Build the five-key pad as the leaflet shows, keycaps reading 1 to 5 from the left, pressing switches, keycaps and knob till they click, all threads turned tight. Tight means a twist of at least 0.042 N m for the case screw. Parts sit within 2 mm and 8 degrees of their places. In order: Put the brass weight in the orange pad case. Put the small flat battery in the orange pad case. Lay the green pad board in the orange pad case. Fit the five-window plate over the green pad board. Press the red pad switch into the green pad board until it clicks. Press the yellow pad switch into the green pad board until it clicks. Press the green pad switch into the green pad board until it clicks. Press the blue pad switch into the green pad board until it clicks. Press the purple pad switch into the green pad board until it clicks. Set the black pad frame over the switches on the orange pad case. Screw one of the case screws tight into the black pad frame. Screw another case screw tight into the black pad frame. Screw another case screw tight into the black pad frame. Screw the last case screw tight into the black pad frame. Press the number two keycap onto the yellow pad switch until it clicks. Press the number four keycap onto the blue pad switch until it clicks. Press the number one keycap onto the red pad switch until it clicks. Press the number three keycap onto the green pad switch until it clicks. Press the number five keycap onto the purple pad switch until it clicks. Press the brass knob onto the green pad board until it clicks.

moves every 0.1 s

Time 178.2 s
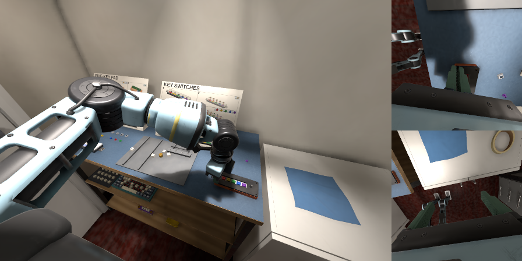C536 R614569269500600501595500467110e633517194 L521611322501600500562500579005e448533319

L500500500500553500500
L500500500500555500500e498505501
L500501500500555500500
L500501500500554500500
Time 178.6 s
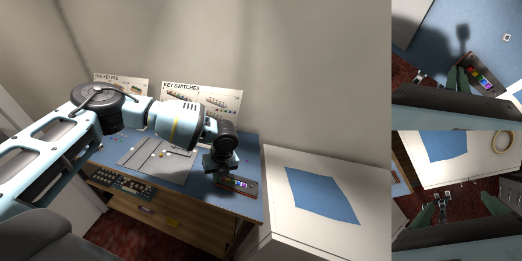C536 R614570269500600501595500467110e633517194 L521611322501600500600499508005e447535319

L500501500500554500500e498504501
L500501500500554500500
L500501500500554500500
L500501500500555500500e500502500
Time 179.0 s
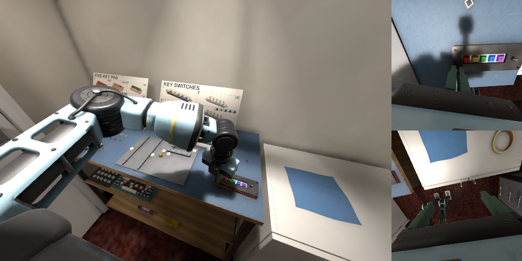C536 R614569269500600501595500467110e633517194 L521611321501600500573499432005e446537319

L500501500500554500500
L500501500500555500500
L500501500500555501500
L500501500500554501500e500501500
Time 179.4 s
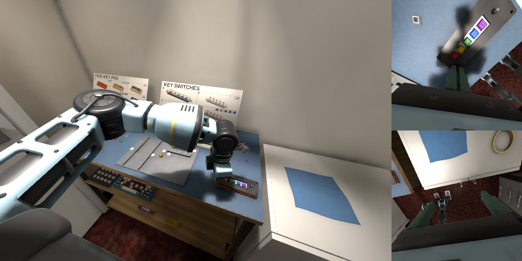C536 R614570269500600501595500467110e633517194 L521611322501600500499500400005e446539320

L500501500500554500500
L500501500500555500500
L500501500500554500500e500504501
L500501500500554500500
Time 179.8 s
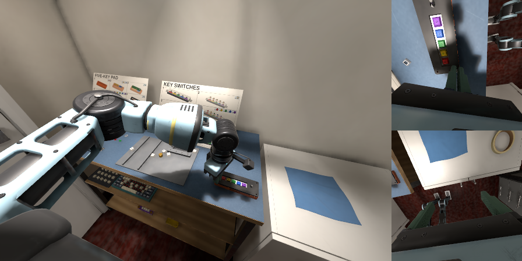C536 R614569269500600501595500467110e633516194 L521610321501600500426501433005e445539320

L500501500500555500500e500502500
L500501500500555500500
L500501500500555500500
L500501500500554500500e500501500
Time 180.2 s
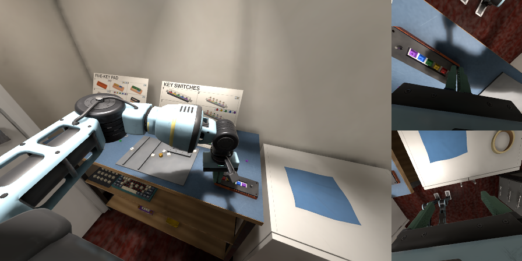C536 R614569269500600501595500467110e633517194 L521611322501600500401501510005e445542320

L500501500500554500500
L500501500500554500500
L500501500500555500500e500501500
L500501500500554500500
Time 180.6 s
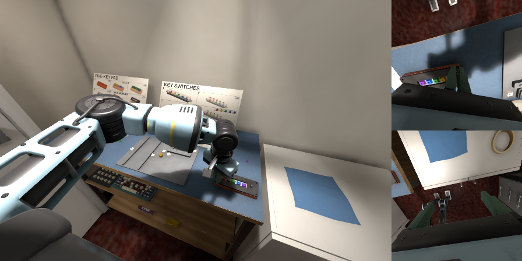C536 R614570269500600501595500467110e633517194 L521611322501600500440500580005e445542320

L500501500500555500500
L500501500500543500500
L500501500500520500500
hold
